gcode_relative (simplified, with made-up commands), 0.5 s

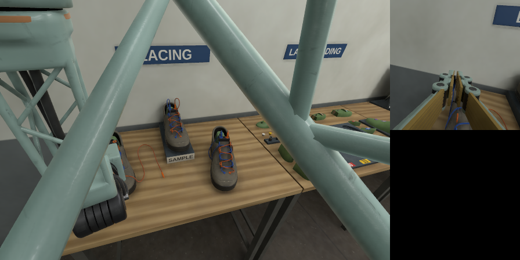R 872 359 208, 96 21 -16, 21 -98 -2, 5. Camera 305 176 585, 79 -25 -56, -28 -96 3

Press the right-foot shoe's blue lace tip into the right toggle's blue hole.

G91 G1 X23.9 Y-19.1 Z-15.0 A0.4 B-6.2 C-2.3 S0.0
